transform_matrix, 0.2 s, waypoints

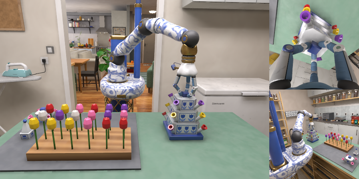R 533 356 208, 0 1 -100, 0 100 1, 27, tips 0 -19 144, 20 11 145, -19 11 145. Base. Camera 1293 88 452, -96 3 -28, 3 100 1
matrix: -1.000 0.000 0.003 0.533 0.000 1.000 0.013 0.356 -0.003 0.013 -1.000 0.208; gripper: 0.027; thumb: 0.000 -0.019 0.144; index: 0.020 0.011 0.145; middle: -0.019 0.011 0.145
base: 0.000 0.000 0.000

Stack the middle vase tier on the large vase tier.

matrix: -1.000 -0.006 0.001 0.533 -0.006 1.000 0.001 0.356 -0.001 0.001 -1.000 0.207; thumb: 0.000 -0.020 0.144; index: 0.021 0.011 0.145; middle: -0.021 0.011 0.146
base: 0.000 0.000 0.001
